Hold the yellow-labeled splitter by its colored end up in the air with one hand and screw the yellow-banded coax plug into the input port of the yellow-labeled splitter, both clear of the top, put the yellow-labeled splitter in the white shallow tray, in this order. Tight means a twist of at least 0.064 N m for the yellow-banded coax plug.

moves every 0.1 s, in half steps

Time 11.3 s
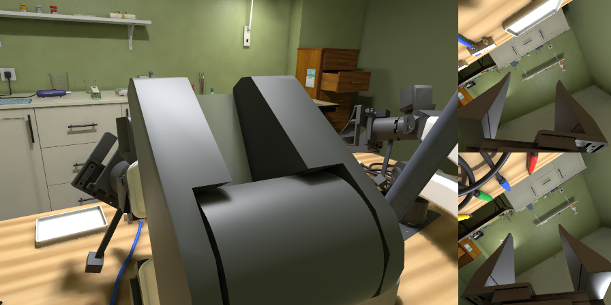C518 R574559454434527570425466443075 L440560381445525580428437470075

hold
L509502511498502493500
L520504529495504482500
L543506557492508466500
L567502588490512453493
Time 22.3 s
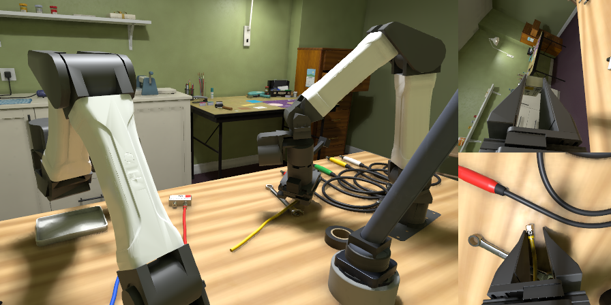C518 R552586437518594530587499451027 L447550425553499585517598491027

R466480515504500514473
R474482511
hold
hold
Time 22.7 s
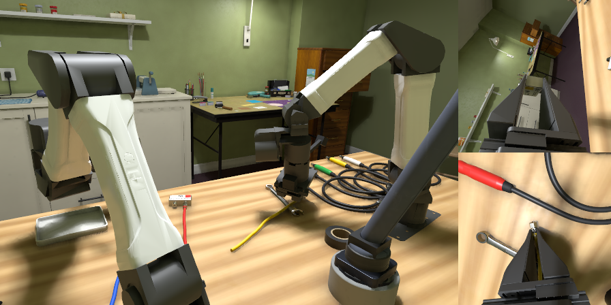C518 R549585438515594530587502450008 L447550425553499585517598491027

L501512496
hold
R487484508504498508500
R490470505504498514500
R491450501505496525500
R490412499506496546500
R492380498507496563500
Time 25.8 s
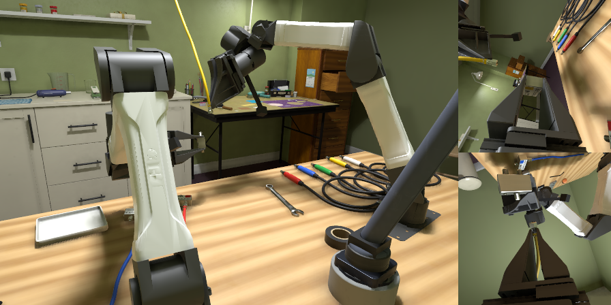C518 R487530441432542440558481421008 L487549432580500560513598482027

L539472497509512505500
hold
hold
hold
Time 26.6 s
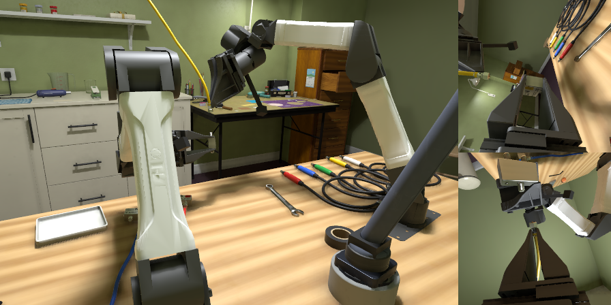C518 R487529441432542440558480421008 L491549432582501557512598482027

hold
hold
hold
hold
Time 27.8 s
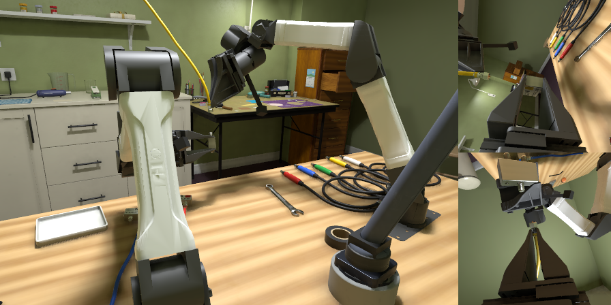C518 R487529441432542440558480421008 L491549432582501557512598482027

hold
hold
hold
hold
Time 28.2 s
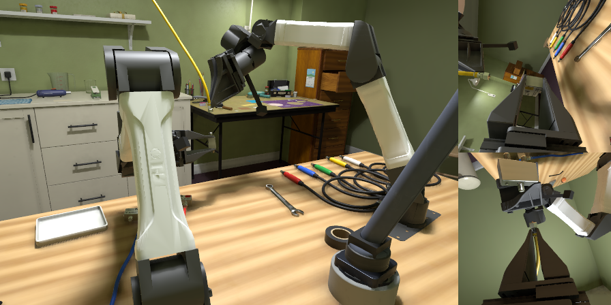C518 R487529441432542440558480421008 L491549432582501557512598482027

hold
R497504501490500505500
R499508504486502512500
R498516506482504517500
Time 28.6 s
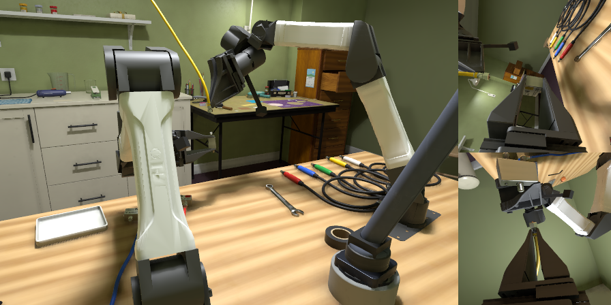C518 R487531440432540439558479421008 L491549432582501557512598482027

R500518506479504519500
R496500507484504524500
R492486506487502529500
R492484500494502525500
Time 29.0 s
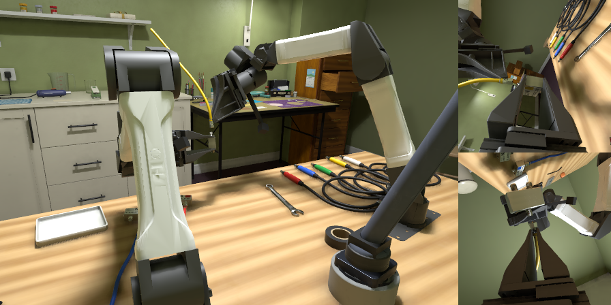C518 R488539441429533437556471422008 L491549432582501557512598482027

R493488496
R493486496503500516500
hold
hold
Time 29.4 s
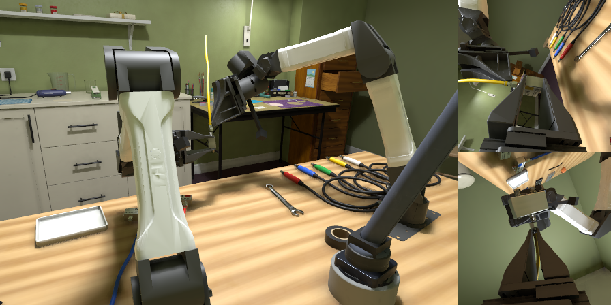C518 R488542441427529438556473422008 L491549432582501557512598482027

hold
hold
hold
hold
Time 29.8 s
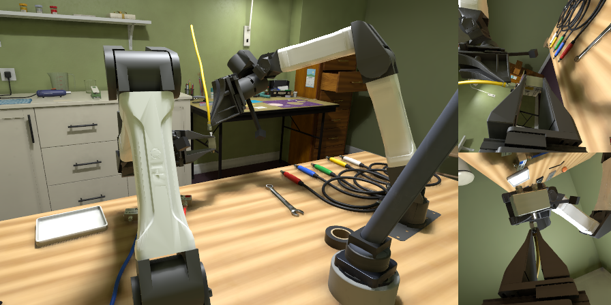C518 R487541442427528438556474422008 L491549432582501557512598482027

hold
hold
hold
hold
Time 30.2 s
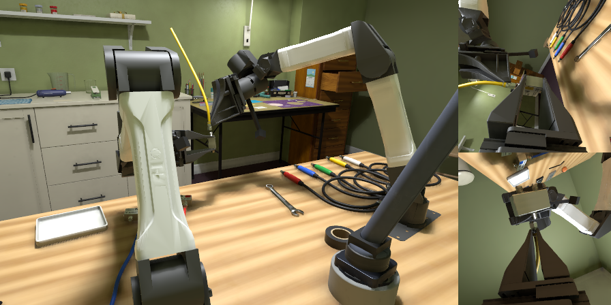C518 R487541442427528438556474422008 L491549432582501557512598482027

hold
hold
hold
hold
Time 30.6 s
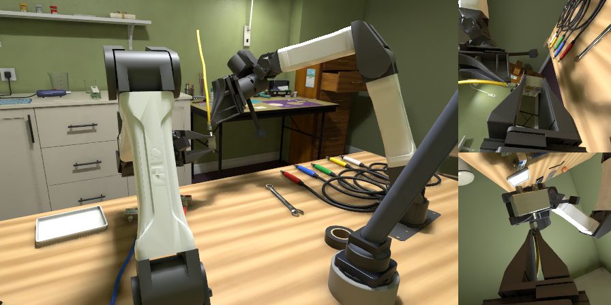C518 R487541442427528438556474422008 L491549432582501557512598482027

hold
hold
hold
hold
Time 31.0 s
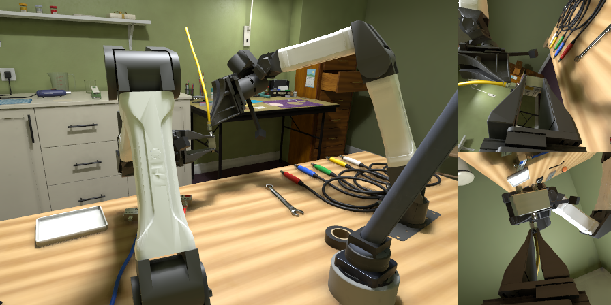C518 R487541442427528438556474422008 L491549432582501557512598482027

hold
hold
hold
hold
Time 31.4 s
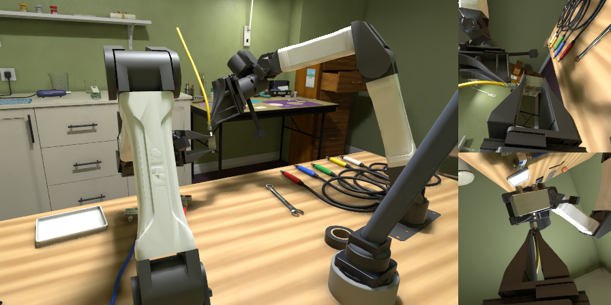C518 R487541442427528438556474422008 L491549432582501557512598482027

hold
hold
hold
hold
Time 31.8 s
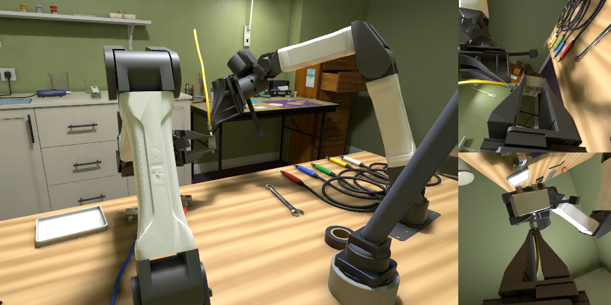C518 R487541442427528438556474422008 L491549432582501557512598482027

hold
hold
hold
hold
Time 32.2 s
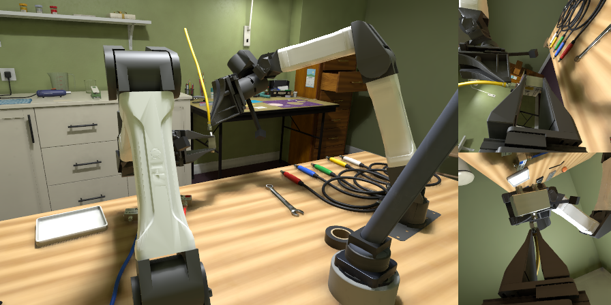C518 R487541442427528438556474422008 L491549432582501557512598482027

L503474499
hold
hold
hold
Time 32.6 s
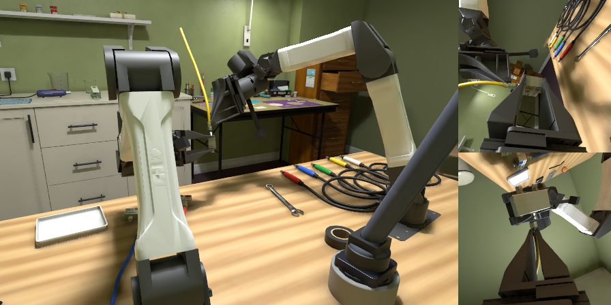C518 R487541442427528438556474422008 L491549432582501557512598482027

R502476494
R505476491
R506476487500498506500
hold
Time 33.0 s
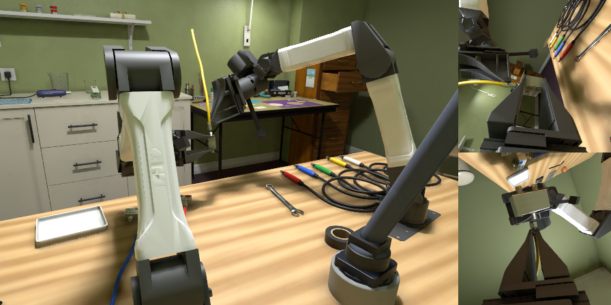C518 R487541441427528438557474422008 L491549432582501557512598482027

hold
hold
R503478490
hold
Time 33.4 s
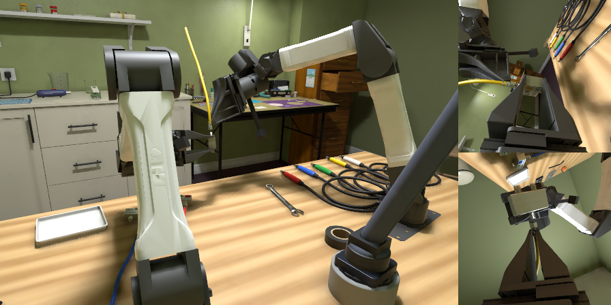C518 R487541441427528438556474422008 L491549432582501557512598482027

hold
hold
hold
hold
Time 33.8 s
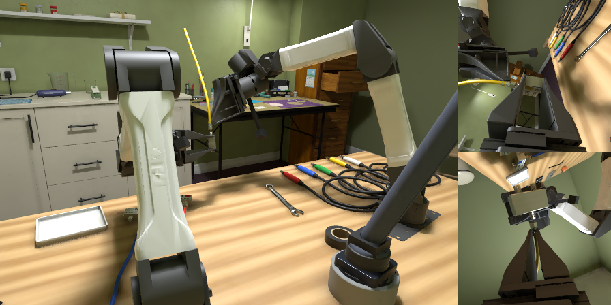C518 R487541441427528438556474422008 L491549432582501557512598482027

hold
R506480487
R507482485501496504500
R504498487497496501500
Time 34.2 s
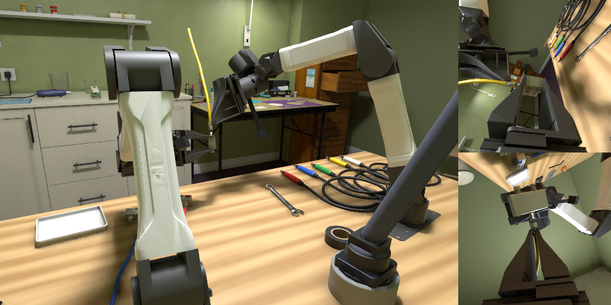C518 R488541441427528438556474422008 L491549432582501557512598482027

R502512488496496499500
R502518488495496496500
R502520488
hold
hold
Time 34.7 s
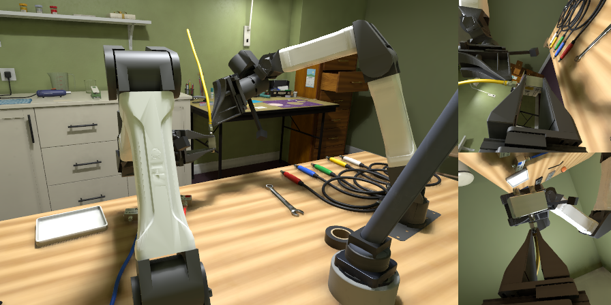C518 R488541440427528438556473422008 L491549432582501557512598482027

R500516487
hold
R495508488496496499500
R490500491497496501500
R488500490
R490502493
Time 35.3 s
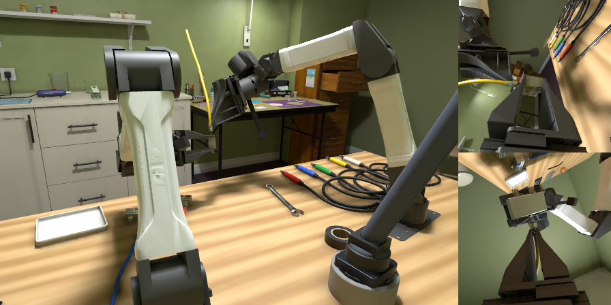C518 R487541440427528437557473422008 L491549431582501557512598482027

R497500495
R506498495497498501500
R509496497497500501500
R511498497
R502502494497498501500
R492504491497496501500
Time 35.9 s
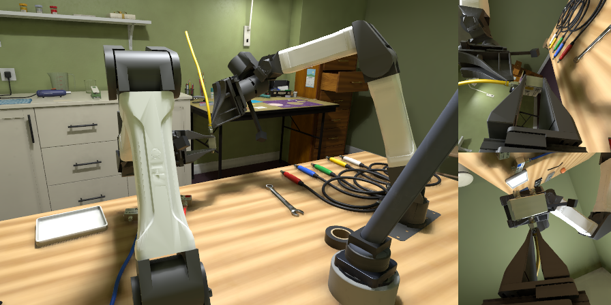C518 R488542440427528438557473422008 L491549431583501557512597480027

R490502491
hold
hold
hold
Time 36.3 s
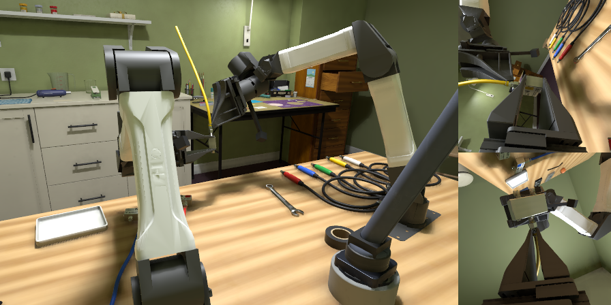C518 R488542440428528437557473422008 L491549431583501556512597480027

hold
hold
hold
hold
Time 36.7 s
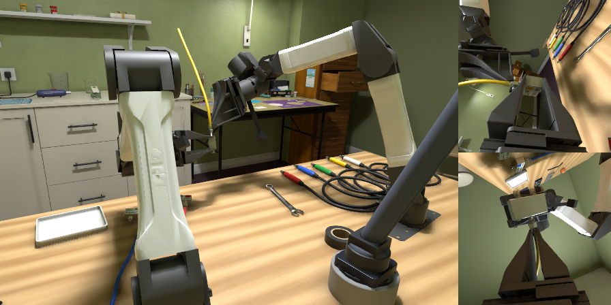C518 R488542440428528437557473422008 L491549431583501556512597480027

hold
R499496491499510497500
R504492489499524496500
R504492489502542492500
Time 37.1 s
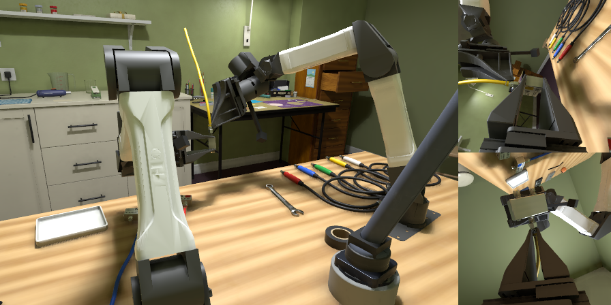C518 R488543440426528439555473421008 L491549431583501556513597479027

R503488490504560489500
R497488495504572487500
R494488498502580486500
R492486500502584488500
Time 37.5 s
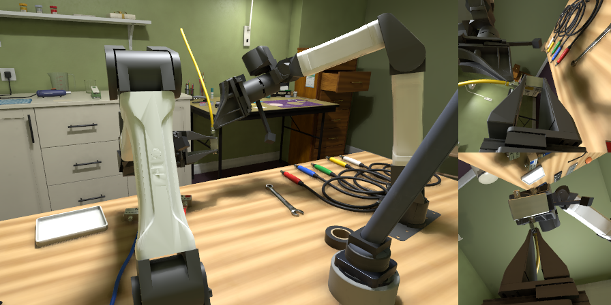C518 R489543438415535462531475408008 L492549430584501554512597480027

R494486500502584488500
R498492499500584485500
R501500498501584484500
R496502501501586484500
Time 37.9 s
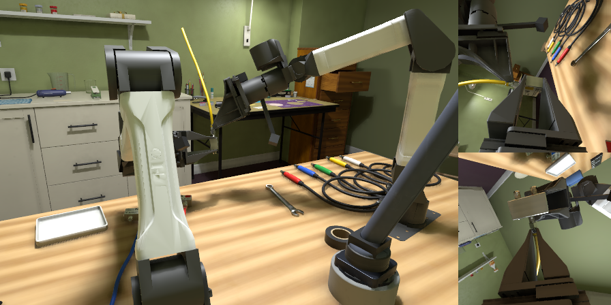C518 R489543438410543496494479402008 L492549430584501554512597480027

R491502501500586485500
R493502502502588486500
R497502503502588486500
R497502501502588486500
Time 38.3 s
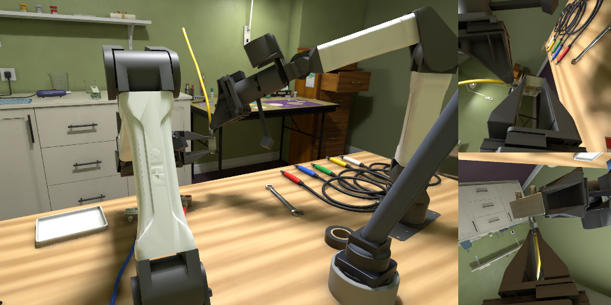C518 R488543438418549531458486410008 L491549430584501554512597480027

R497500503504588489500
R499502502503588490500
R500502500504586493500
R503502499504586493500
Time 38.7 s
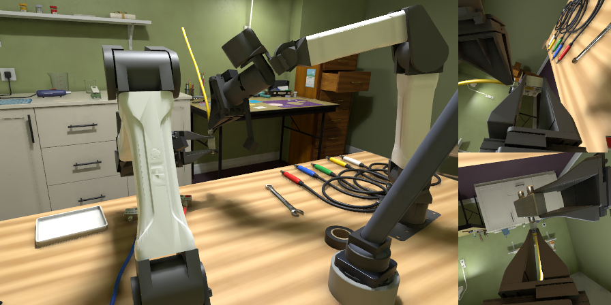C518 R488543439440552561427495432008 L491549431583501556512597480027

R503502497506584495500
R504504495505576497500
R506502494506566502500
R509490497501550509500
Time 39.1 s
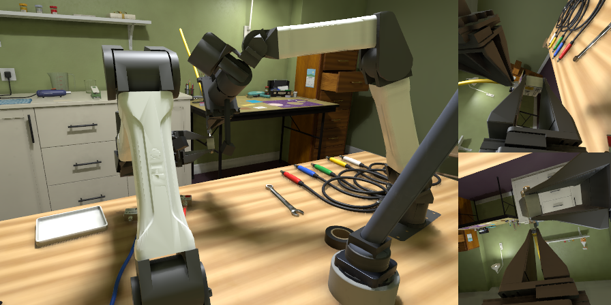C518 R487542440468551580408504460008 L491549431582501557512597480027

R513476500499534516500
R512472502
R508468502498516518500
hold
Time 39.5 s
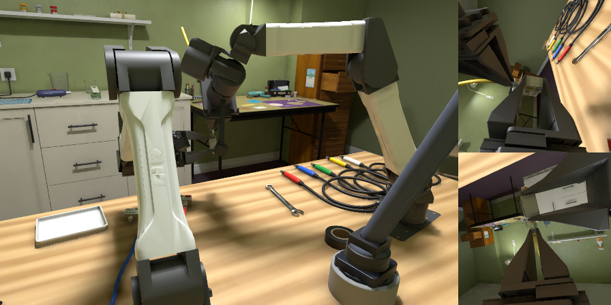C518 R490542440477551583404504471008 L492549431583501555512597480027

hold
hold
hold
hold
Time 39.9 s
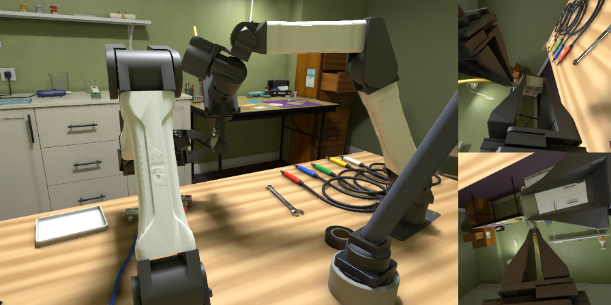C518 R490541440478552583404503472008 L492549431584501555511598481027

hold
hold
hold
hold
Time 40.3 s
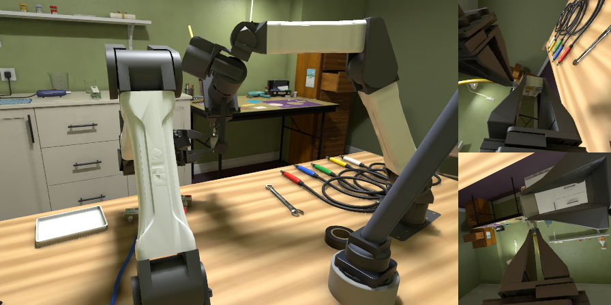C518 R490541440478552583404503472008 L492549431584501555511598481027

hold
hold
hold
hold
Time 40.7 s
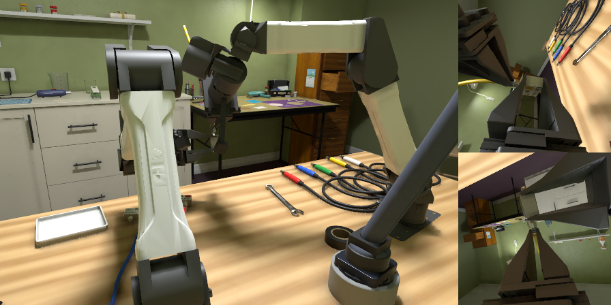C518 R490541440478552583404503472008 L492549431584501555511598481027

hold
hold
hold
hold
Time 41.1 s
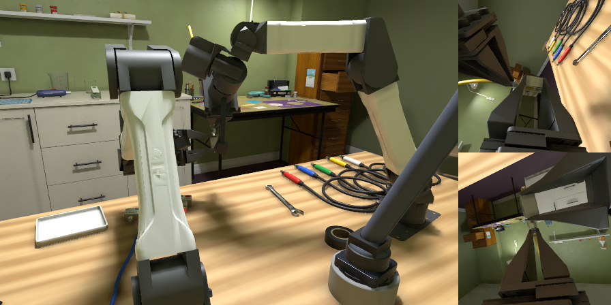C518 R490541440478552583404504472008 L492549431584501555511598481027

R500500500500500500500
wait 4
R500500500499500502531
hold
hold
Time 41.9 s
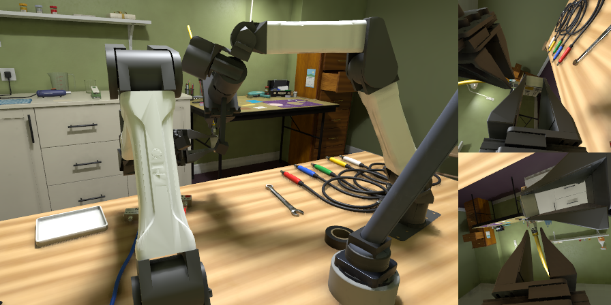C518 R490541440478552583404504472030 L492549431584501555511598481027

hold
hold
hold
hold
hold
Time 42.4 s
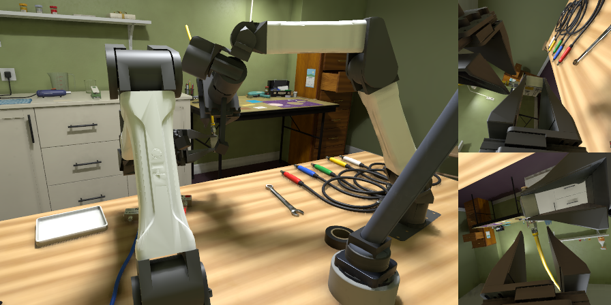C518 R490541440478552583404504472039 L492549431584501555511598481027

R490490499495482503500
R479484500491460503500
R477480499486432504500
R477468501484410510500
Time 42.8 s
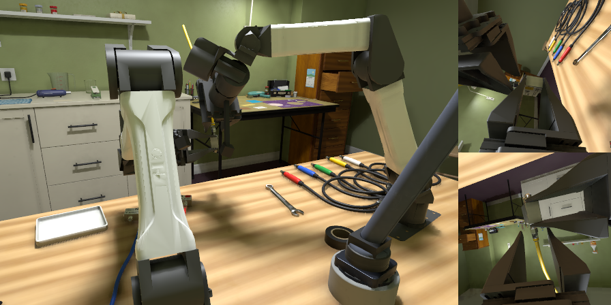C518 R491544440472555579407506463039 L492549431584501555511598481027

R473462500484394516500
R464464495485382520500
R454472486487376521500
R454482479488370519500
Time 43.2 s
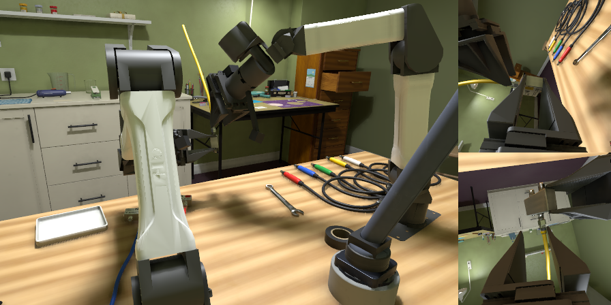C518 R492542443442560555430498429039 L492549431583501555511598481027

R458494472487368515500
R466502468486368512500
R473500464487368515500
R478504462487368515500
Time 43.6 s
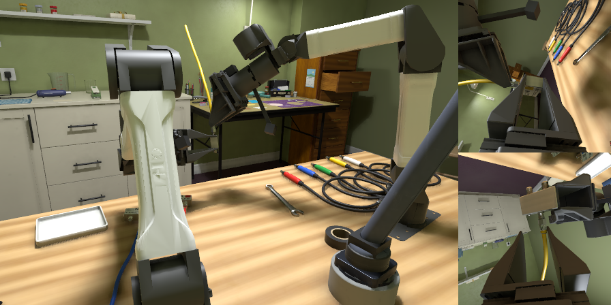C518 R489542444422561514475489404039 L492549431583501555511598481027

R481506460486368517500
R490508459484370516500
R501510458484382516500
R511514459485398514500
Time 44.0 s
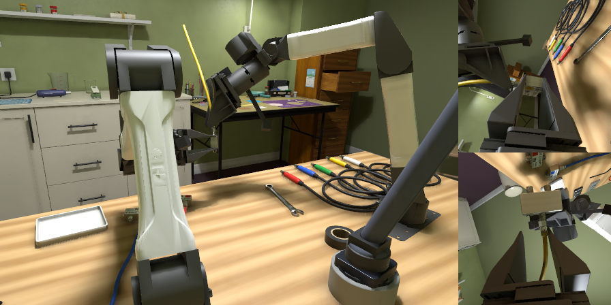C518 R485543443423555468528485405039 L492549431583501556511598481027

R518516464488426511500
R520514469490450505500
R521510473
hold
